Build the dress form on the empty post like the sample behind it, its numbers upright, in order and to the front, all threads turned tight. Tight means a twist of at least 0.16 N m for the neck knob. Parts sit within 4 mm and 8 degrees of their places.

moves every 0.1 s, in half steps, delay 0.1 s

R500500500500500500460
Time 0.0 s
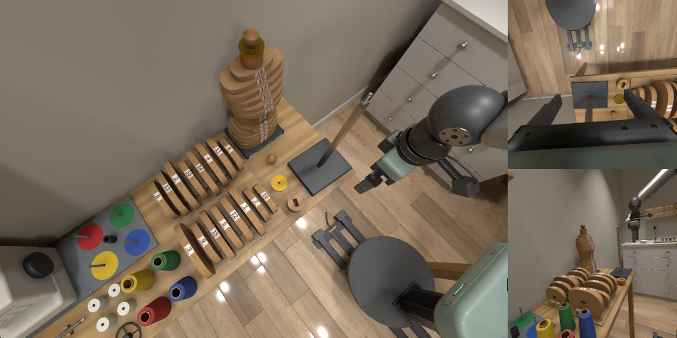C570 R567625292500600500420500439110e629520246

R488506495499512504460
R470514485497534511460
R454520478494550516460
R446522474493556520472
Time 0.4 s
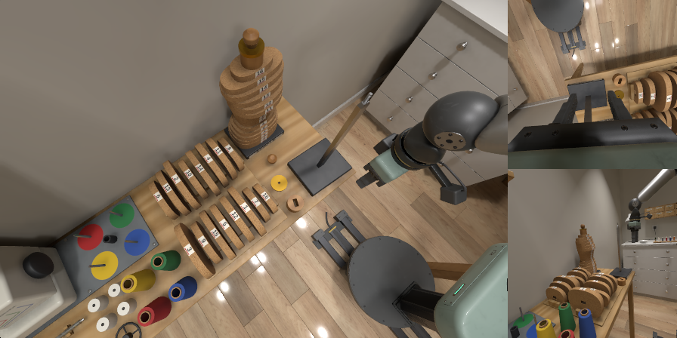C570 R560628289492600498409492459030e627520246

R444524475493560520500
R442522475491562521500
R442522475491562523500
R442522475491560523500
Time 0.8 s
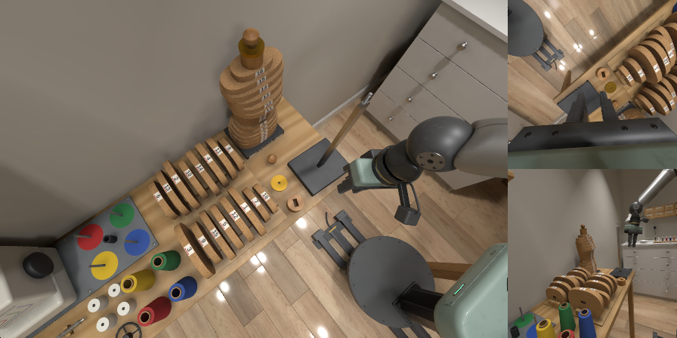C570 R546634282473596500404474512026e623522245

R445522476489560521500
R445524478489560523500
R446524480489560523500
R446522480489560523500
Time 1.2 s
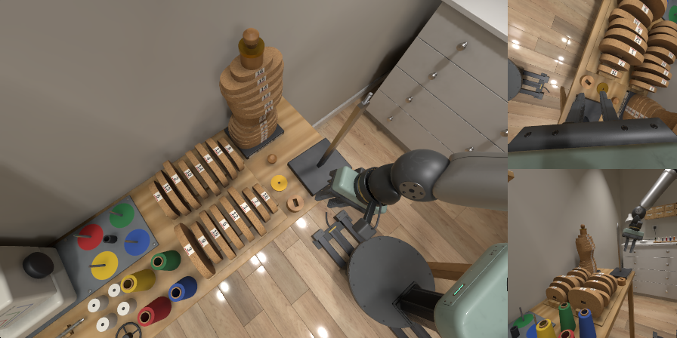C570 R535638278461592507422463550026e617524243

R448522480488558526500
R450522479488558526500
R453522483488558526500
R452524481488558528500
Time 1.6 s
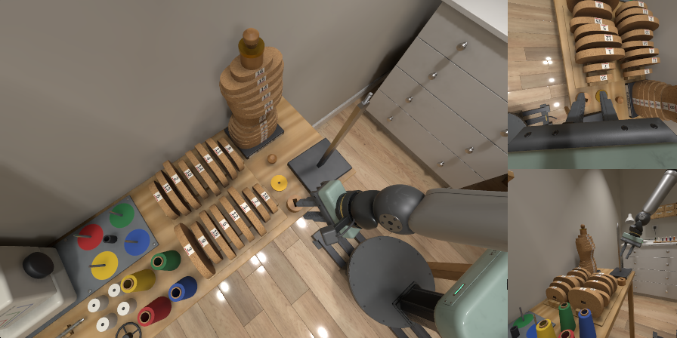C570 R524643274449584519461458582026e609527238

R456524482488558528500
R458524481488556528500
R460524481489556530500
R461524485487556532500
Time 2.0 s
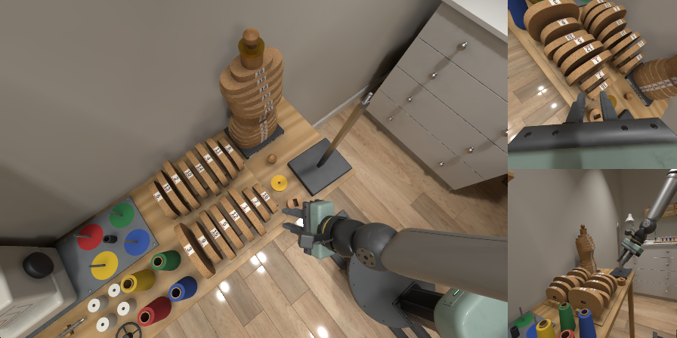C570 R513650269444573538516465592026e600533234

R465524482487554532500
R469526483487554532500
R469528483488554534500
R473530484488554534500e453548475
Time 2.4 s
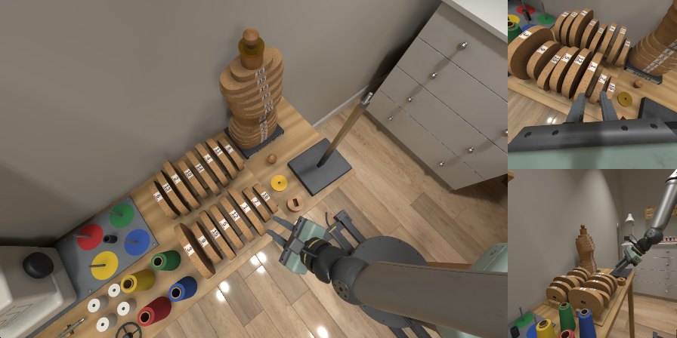C570 R507655266445565552555481581026e590542233

R478526485489548531500
R483522488490540527500
R490516494494526516500
R497506497498510507500
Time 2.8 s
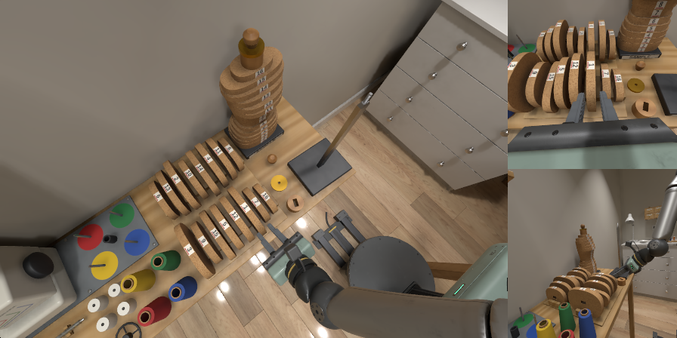C570 R503660263451559564579500561026e583551229

hold
hold
R499502502
R489510513
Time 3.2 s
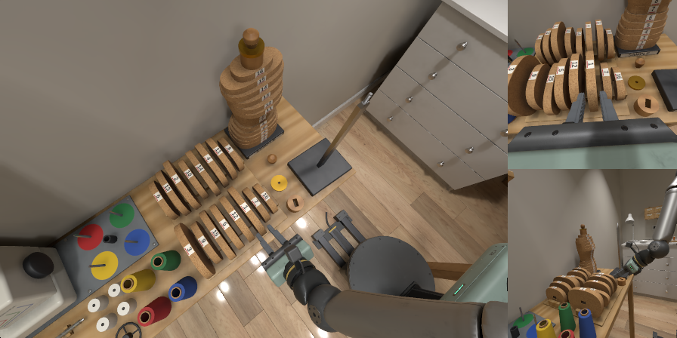C570 R503660264450559564579500561026e583551228

R479520524
R476524529
R480522526
R488514517
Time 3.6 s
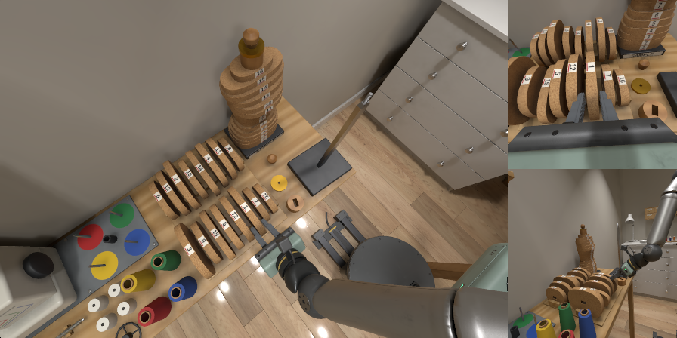C570 R498665269451559564579500561026e579556231

R495506505500500500474
R500502500
hold
hold
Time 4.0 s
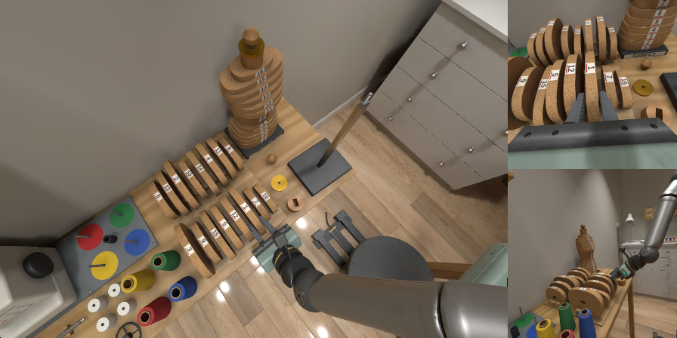C570 R498666270451559564579500561026e578557232

hold
hold
R500492500
R500462500
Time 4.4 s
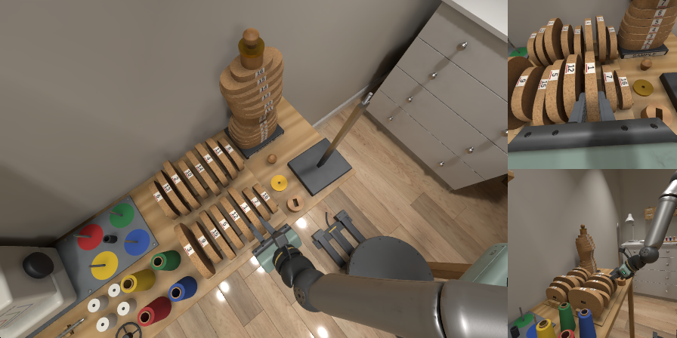C570 R498664270451559564579500561020e579557232

R500426500502498501500
R501402506505494503500
R501392514509486504500
R509394529518476506500
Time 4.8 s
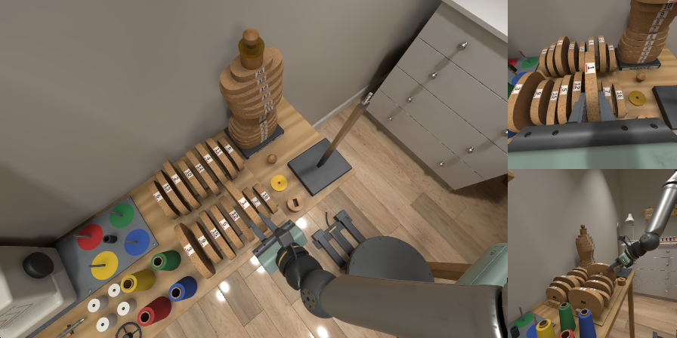C570 R498645271446556563576499565020e588544232

R516398541528470505500
R525404550533468502500
R532410556535470500500
R539416560539472499500
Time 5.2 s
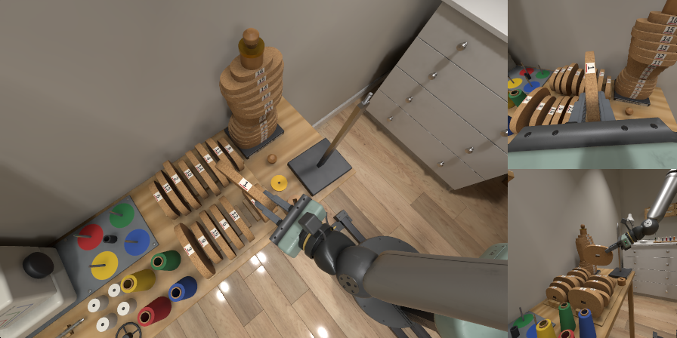C570 R503624282430540560558483579020e602532236

R541420560541472498500
R543422557541472498500e555468515
R545424557543474498500e555472513
R546426555545478497500
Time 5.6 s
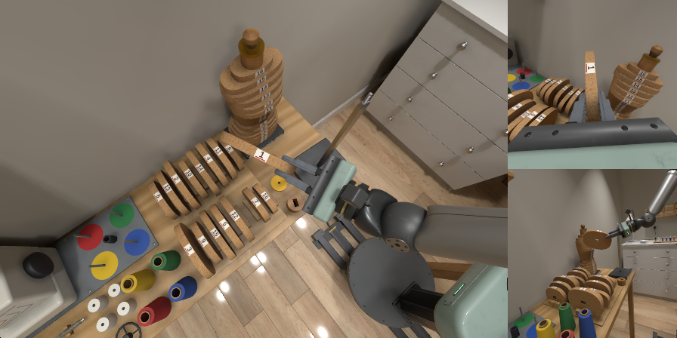C570 R513606295419523554540456580020e615524240

R550428554545480497500
R551432547545478497500
R555436546545478497500
R558440543544480495500
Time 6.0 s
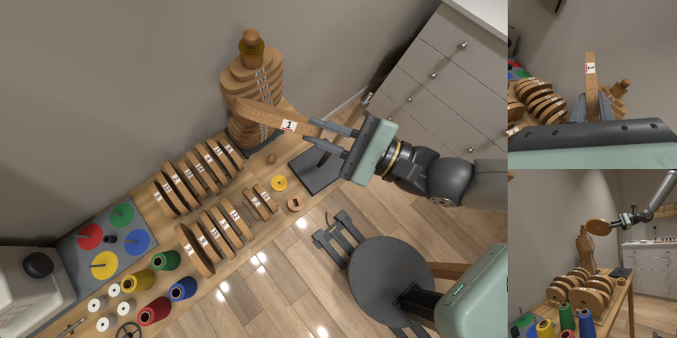C570 R527589308410506543525427563020e627520244

R563446538544480495500
R566454533545478497500
R570464532542478496500
R573478528542478494500
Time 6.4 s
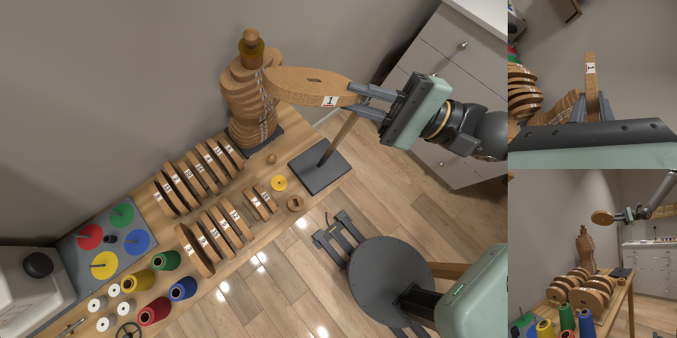C570 R540580314405498531515410542020e636518246

R578494522544476493500
R581510519541476492500
R580522515539476490500
R571526511535478491500e490512535
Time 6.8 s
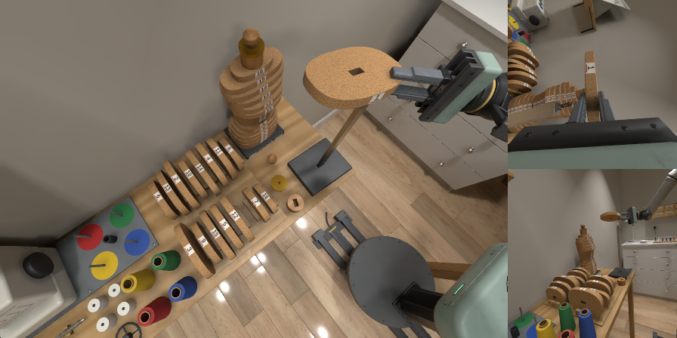C570 R560582319400498510503401510020e638519252

R556524509527482493500
R530516505516490496500
hold
hold
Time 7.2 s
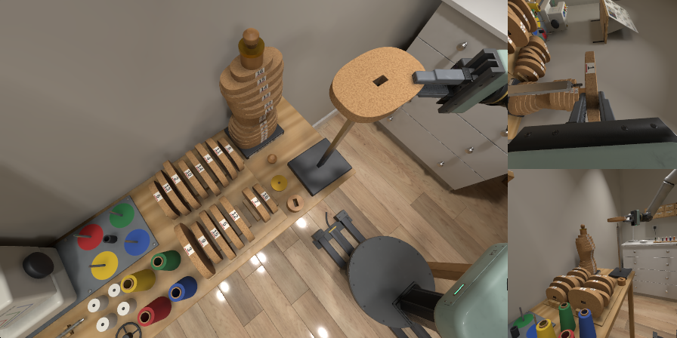C570 R566585320400500503500400500020e637520256

hold
hold
hold
R500526498
R500554498
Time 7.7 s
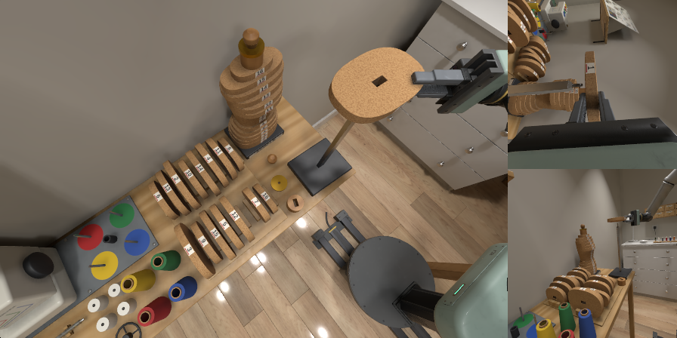C570 R566586320400500503500400500020e636521258

R498558500
R500554500
R502562500
R500576500500500498500
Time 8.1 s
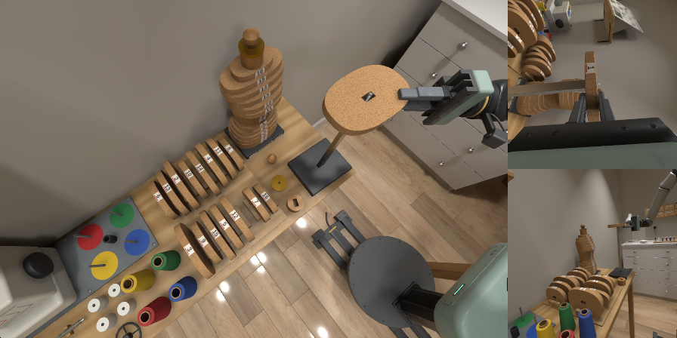C570 R566599320400500503500400500020e629527266

R500590500
R500602500e450564564
R500606502e448574566
R500604500e456578564
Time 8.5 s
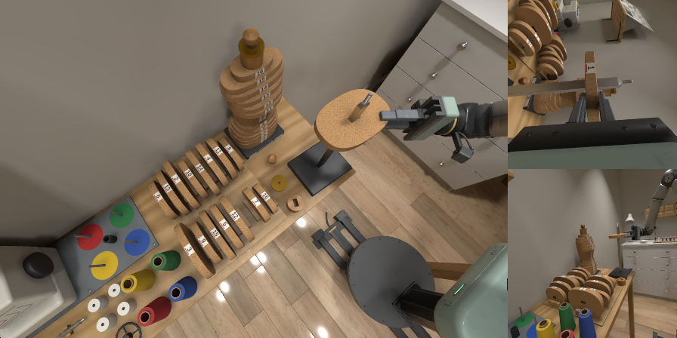C570 R566620320400501503499400500020e619540280

R500604500e462582563
R500606500e467588560
R500606500e472592554
R500604500e491590556
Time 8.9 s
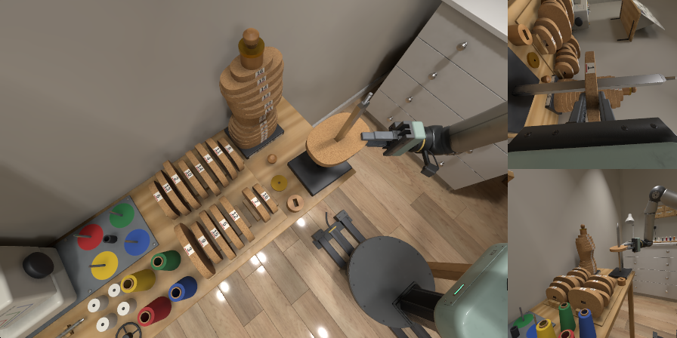C570 R566647320400501503499400500020e612560294

R500604498e506588556
R502600500
R500586500
R500566500500500500540e518558533
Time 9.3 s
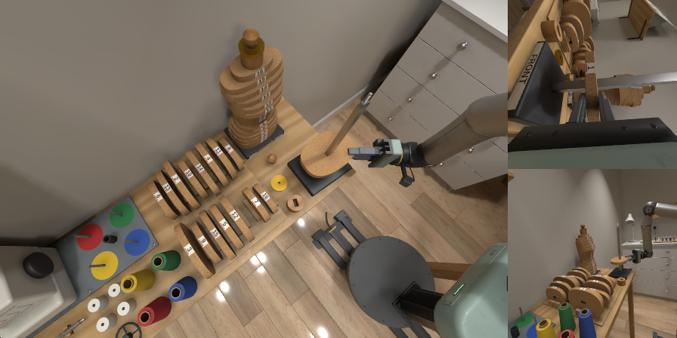C570 R566668320400501503499400500020e612580304

R502534500e527526524
hold
R500502498
R500500500
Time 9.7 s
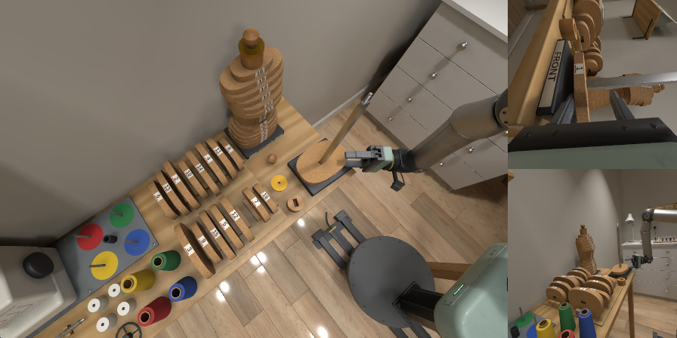C570 R566673320400501503499400500060e615583307

hold
hold
R534498498e526496512
R562494493497502497500e550486521
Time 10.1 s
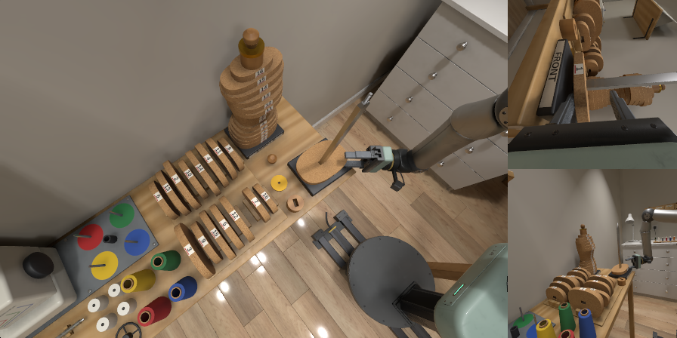C570 R567673319400501503499400500060e617583308

R528476479485508489500e530448497
R468460461471514482466
R432460451464518480500
R423468453463518482500
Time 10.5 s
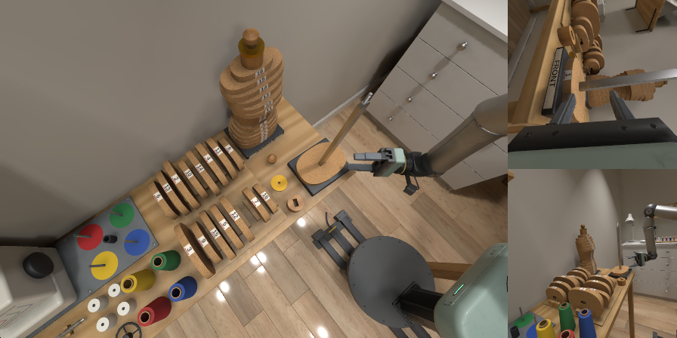C570 R566666312402514512489403520026e619568303

R414476459463520484500e464432439
R409480467466522486500e462442437
R405482474467524490500
R405484480469526491500
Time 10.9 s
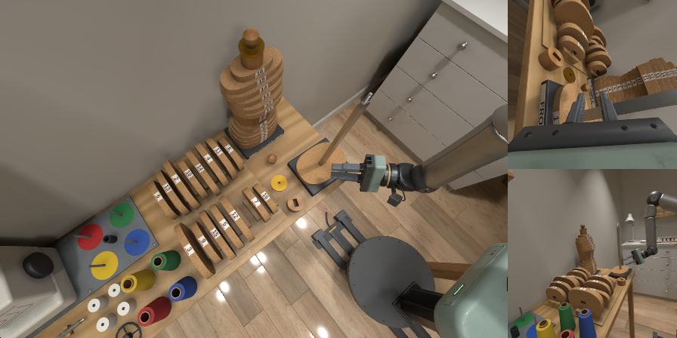C570 R545661304407528522485413547026e611555290

R402484487469528493500
R401484489470528495500
R403486491470530495500e465486451
R403488491470530497500e459494452
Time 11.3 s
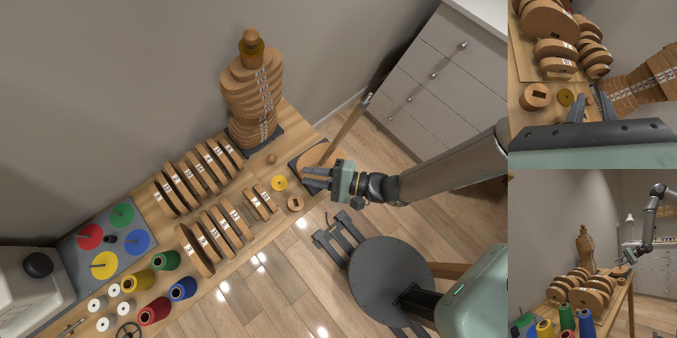C570 R526658302413537532493426566026e605550279

R401490489473530500500
R401490489474530502500
R402492487472532505500
R404494486473532509500
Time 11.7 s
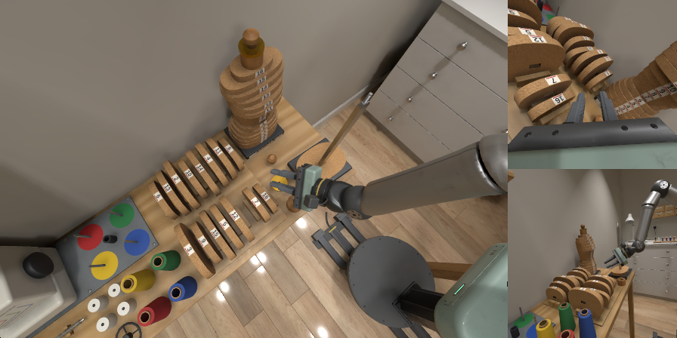C570 R501656299423546544513445582026e595553270

R402496485474532511500
R403498483474534512500
R406500480477536516500
R412504478478536518500e444558450
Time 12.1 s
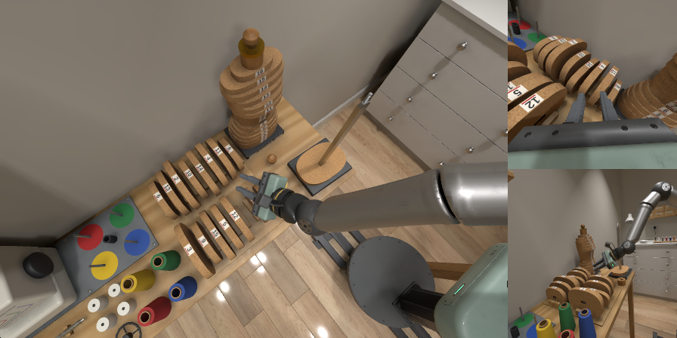C570 R482655295429548552536462585026e583562261

R420506474478536518500
R425506473480538517500
R433508471480538517500
R439510470480536517500
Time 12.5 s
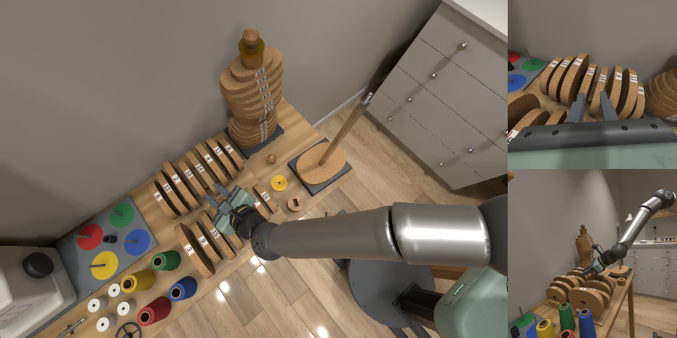C570 R463656289439549562563483576026e572577251

R452508471483532516500
R466508478487524514500
R483504488492514508500
hold
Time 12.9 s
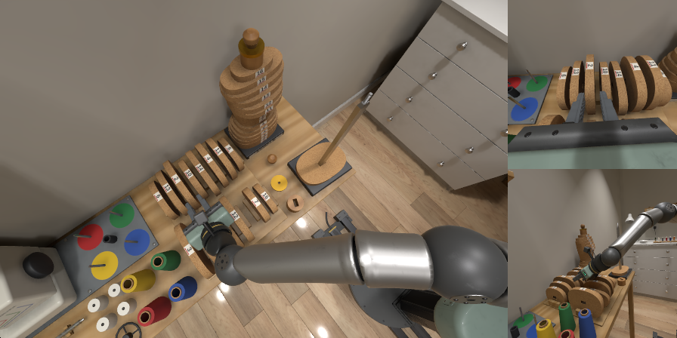C570 R454658283447551568579500561026e567591246

hold
hold
R489510515
R480520528
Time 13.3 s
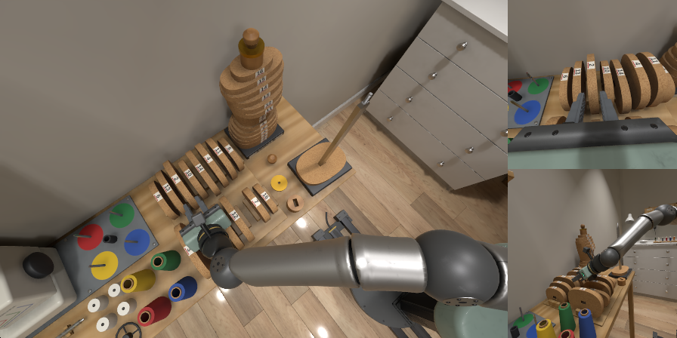C570 R453659284447551568579501561026e567593246

R477524532
R480518528
R488512517
R493506506500500500474
